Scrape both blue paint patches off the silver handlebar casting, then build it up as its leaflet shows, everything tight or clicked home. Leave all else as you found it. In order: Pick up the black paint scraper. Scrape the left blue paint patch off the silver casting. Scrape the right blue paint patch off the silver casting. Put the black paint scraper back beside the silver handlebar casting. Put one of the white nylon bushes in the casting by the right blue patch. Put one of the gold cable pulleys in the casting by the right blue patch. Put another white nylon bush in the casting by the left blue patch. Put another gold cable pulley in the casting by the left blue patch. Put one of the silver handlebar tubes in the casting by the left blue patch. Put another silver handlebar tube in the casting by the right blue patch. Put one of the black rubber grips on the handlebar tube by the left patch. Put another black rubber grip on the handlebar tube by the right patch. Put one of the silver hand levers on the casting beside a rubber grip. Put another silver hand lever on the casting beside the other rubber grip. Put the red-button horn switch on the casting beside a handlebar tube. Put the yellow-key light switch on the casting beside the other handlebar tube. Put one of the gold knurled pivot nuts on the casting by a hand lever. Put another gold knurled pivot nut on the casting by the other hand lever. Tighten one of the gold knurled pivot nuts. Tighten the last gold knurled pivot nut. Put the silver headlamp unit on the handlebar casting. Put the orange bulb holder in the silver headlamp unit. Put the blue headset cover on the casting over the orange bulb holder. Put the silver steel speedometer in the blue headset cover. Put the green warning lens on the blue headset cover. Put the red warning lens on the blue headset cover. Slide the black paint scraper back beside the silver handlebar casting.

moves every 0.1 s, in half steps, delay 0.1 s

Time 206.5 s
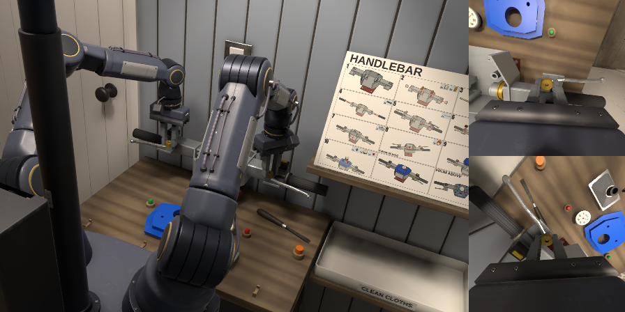C530 R539674520500600500407500464022e509580456 L464674554500600500407500536022e403594510

hold
hold
R498506500500500500510 L498504502502500500510
R498506500500500500509 L498504502502500500509
hold
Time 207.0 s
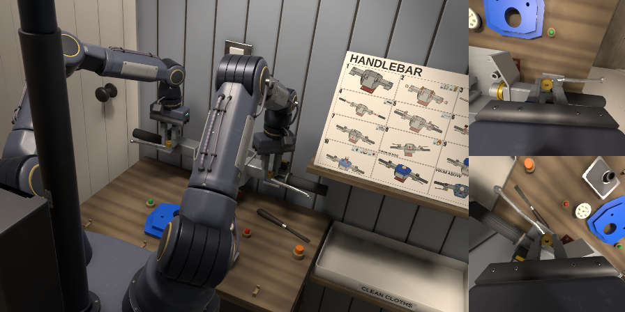C530 R539674520500600500405500468022e509580457 L464674554500600500407500536022e403594510

hold
hold
hold
R500498496500474500500 L500496496500476500500
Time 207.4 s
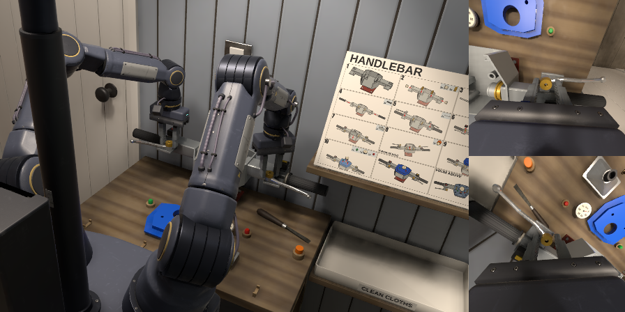C530 R539675521500600500405500468031e509580457 L463675555500600500407500536031e403594510

R500496496500428500500e529500491 L500496496500432500500
R500496498500396500500 L500496498500400500500
R500496498500388500500 L500496498500390500500
R498496498500384502500 L498496498500388500500
